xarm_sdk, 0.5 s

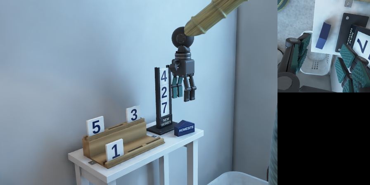R 633 -411 162, 0 0 -100, 95 -32 0, 60. Camera 80 596 459, 60 -77 -24, -80 -60 -5
arm.set_servo_cartesian([632.6, -411.2, 161.7, 179.9, -0.2, 71.1])
arm.set_gripper_position(455)

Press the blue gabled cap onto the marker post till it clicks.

arm.set_servo_cartesian([629.9, -411.2, 88.9, 179.9, -0.6, 68.7])
